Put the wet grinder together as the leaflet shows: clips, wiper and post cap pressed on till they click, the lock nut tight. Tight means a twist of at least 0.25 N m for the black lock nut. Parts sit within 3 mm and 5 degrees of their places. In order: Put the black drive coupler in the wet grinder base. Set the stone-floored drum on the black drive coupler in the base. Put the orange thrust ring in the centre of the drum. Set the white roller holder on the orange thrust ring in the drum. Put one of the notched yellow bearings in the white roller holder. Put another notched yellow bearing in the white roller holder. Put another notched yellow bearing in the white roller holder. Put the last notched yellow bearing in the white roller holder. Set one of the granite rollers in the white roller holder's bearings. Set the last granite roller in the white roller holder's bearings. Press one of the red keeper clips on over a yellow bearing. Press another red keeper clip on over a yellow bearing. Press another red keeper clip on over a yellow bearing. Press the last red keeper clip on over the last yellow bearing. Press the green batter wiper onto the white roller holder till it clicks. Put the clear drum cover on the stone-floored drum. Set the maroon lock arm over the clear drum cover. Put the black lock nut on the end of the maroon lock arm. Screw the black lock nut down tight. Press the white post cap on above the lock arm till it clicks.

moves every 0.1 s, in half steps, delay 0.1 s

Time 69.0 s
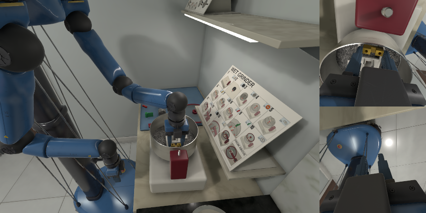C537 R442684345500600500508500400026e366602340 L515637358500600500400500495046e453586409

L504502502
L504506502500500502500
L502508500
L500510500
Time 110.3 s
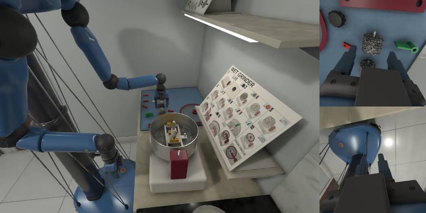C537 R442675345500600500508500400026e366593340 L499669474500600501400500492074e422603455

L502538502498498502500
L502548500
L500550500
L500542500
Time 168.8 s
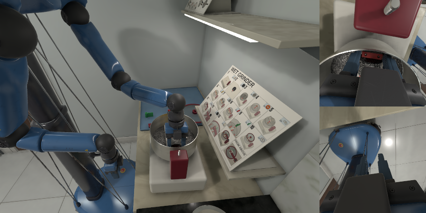C537 R442675345500600500508500400026e366593340 L515642356501598480400500496052e450583415

L506424519
L511410527
L523414547502502500500
L532428566504504500500
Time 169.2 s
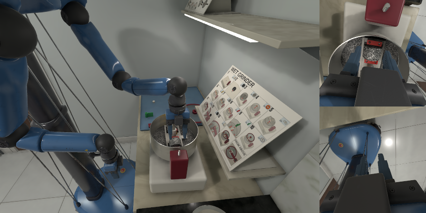C537 R442675345500600500508500400026e366593340 L517625361502598479400501496052e451583417

L538450583506506501500
L541472596508506501500
L538496601508506501500
L532512604508506501500
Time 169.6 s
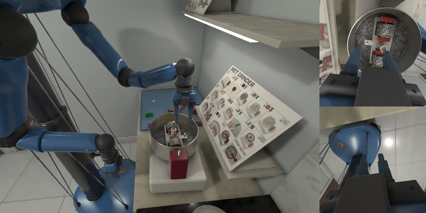C537 R442675345500600500508500400026e366593340 L526615380501599484400501500052e457582423

L524524606510506501500
L520530603510508499500
L516536601510508499500
L512542600512508499500
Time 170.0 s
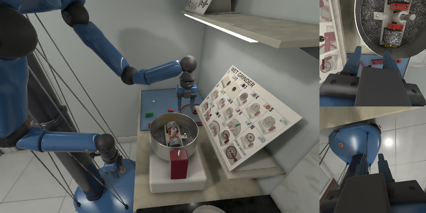C537 R442675345500600500508500400026e366593340 L531620401500599489400500505052e458584432

L509548598510508499500
L505552595510508499500
L499558593510508499500
L497562590510508497500
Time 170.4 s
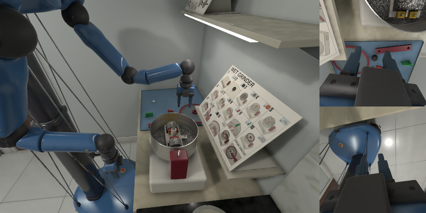C537 R442675345500600500508500400026e366593340 L533631423499600497401499512052e456587440

L493564590510506497500
L490562587510506497500
L488562587510508497500
L483564589510508499500
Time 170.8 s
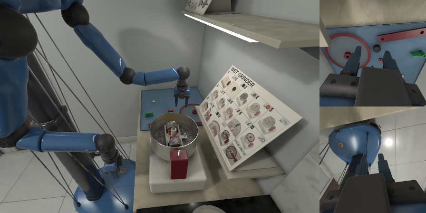C537 R442675345500600500508500400026e366593340 L531647445501600506402500518052e452591447

L482562586508506499500
L478562584508506497500
L474562584508506497500
L470562583508504497500
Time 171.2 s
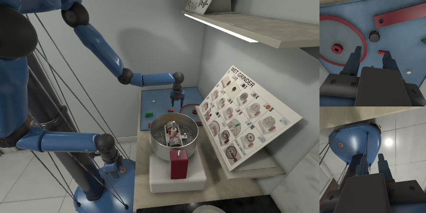C537 R442675345500600500508500400026e366593340 L527661465502599512403499523052e447594453

L468560581506504497500
L467558575504504498500
L471548561504504498500
L476536546
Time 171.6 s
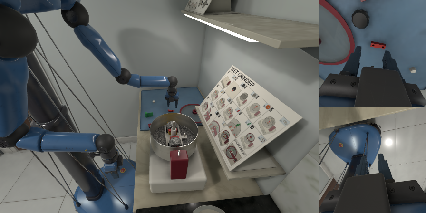C537 R442675345500600500508500400026e366593340 L520675482504599515404500526052e442596458

L487520525
L497506506502500500500
L500498500
hold
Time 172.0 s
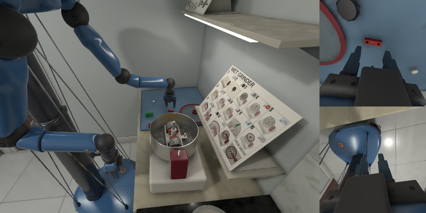C537 R442675346500600500508500400026e366593340 L517678487504599517404499527052e441596460

L500502500500500500505
L500514500
L502526500
L502532500500500498500
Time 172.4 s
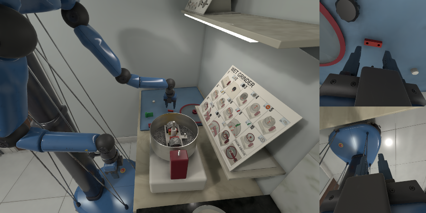C537 R442675345500600500508500400026e366593340 L517680487504598517404499527052e441596460

L502532500
L500528500
L500520500
L500510500
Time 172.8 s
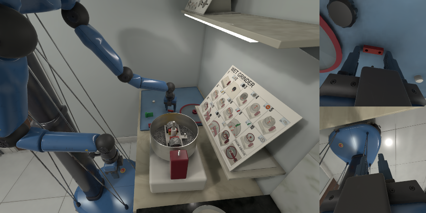C537 R442675345500600500508500400026e366593340 L517687487505598517404500527057e444594460

L500502500
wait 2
L500500500500500500460
L500500500500500500460
L500500500500500500460
hold
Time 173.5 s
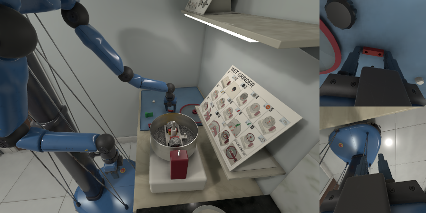C537 R442675345500600500508500400026e366593340 L517688487505598517404500527057e445594461

L500498500500500500460
L500498500500500500490
L498488498500500500490
L497466492500500500490
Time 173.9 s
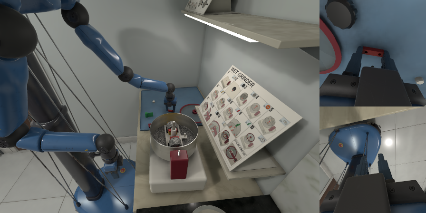C537 R442675345500600500508500400026e366593340 L517688487505598517404500527046e445594461

L495444477500498498500
L489428458
L485420438501496490500
L483420421502494480500
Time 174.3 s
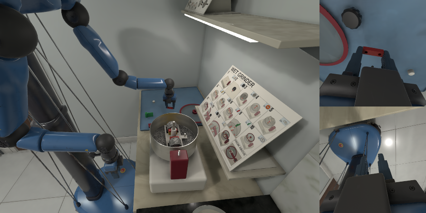C537 R442675346500600500508500400026e366593340 L516674480507598517403503526046e437598457

L480422413501492476500
L482422411499490474500
L484424412496488479500
L487424410493488489500
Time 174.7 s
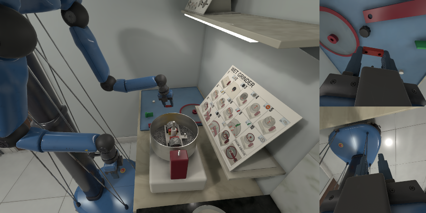C537 R442675345500600500508500400026e366593340 L512657461524595519404520519046e419604451

L493424409490488497500
L497422407490488501500
L499422407490488501500
L501422405490488501500
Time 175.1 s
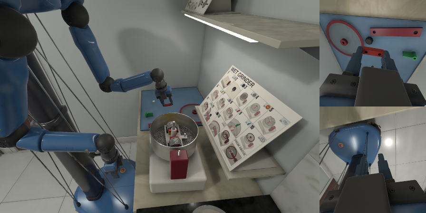C537 R442675346500600500508500400026e366593340 L510639441526595516403525509046e419604448

L505428404490488503500
L508436398492490503500
L510456398492492503500
L511484405492492503500
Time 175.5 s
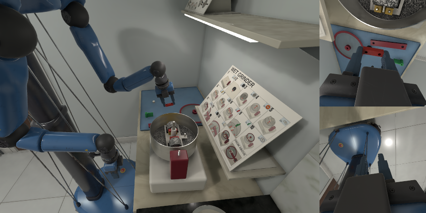C537 R442675345500600500508500400026e366593340 L511624419524596512403524499046e429601441

L511514423497494512500
L506538450507498525500
L503550474511500529500
L503550490509500525500
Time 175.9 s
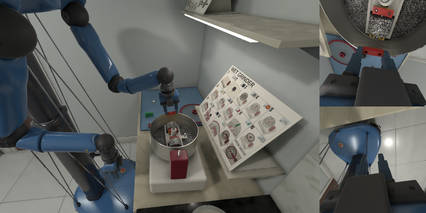C537 R442675345500600500508500400026e366593340 L513629405510598514401511496046e438596432

L500538500506500517500
L500516502
hold
L498498500500500500500
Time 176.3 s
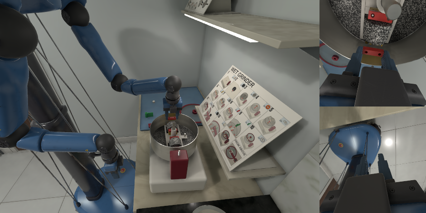C537 R443675345500600500508500400026e366593340 L513636404500598518400500496046e443593430

hold
hold
L500510500500498500500
L498522500
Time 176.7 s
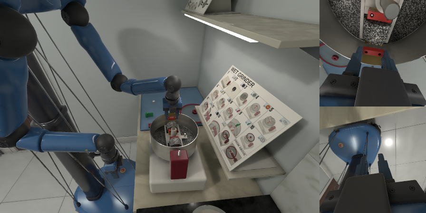C537 R442675345500600500508500400026e366593340 L513636404500598518400500496046e443593430

L498520500
L498514500
L498518500
L500522500
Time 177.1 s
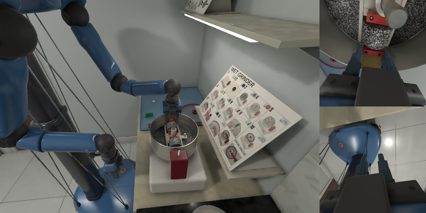C537 R442675345500600500508500400026e366593340 L513641404499598518400500495046e443593430

L500514500
hold
hold
L500512500
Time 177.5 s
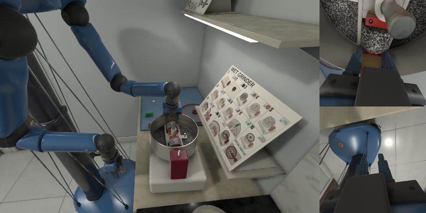C537 R442675345500600500508500400026e366593340 L513643404499598518400500495046e442593430

L500522500
L498526500
L498534500
L500536500
